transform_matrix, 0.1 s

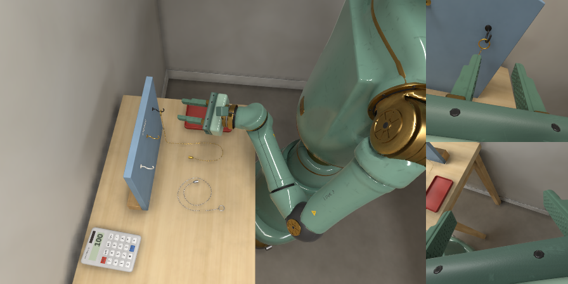R 397 -475 1138, 60 48 -64, 60 -80 -3, 110. L 484 62 997, 98 -12 -18, -7 -96 25, 40. Camera 361 545 1710, 3 -48 -88, -99 -14 4
right matrix: 0.529 0.599 0.601 0.397 0.363 -0.800 0.478 -0.475 0.767 -0.034 -0.640 1.138; gripper: 0.110
left matrix: 0.205 -0.070 0.976 0.484 0.235 -0.965 -0.119 0.062 0.950 0.254 -0.181 0.997; gripper: 0.040

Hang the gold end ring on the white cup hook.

right matrix: 0.528 0.599 0.602 0.397 0.363 -0.800 0.478 -0.475 0.768 -0.035 -0.640 1.138
left matrix: 0.185 -0.003 0.983 0.491 0.128 -0.991 -0.027 0.064 0.974 0.131 -0.183 1.000
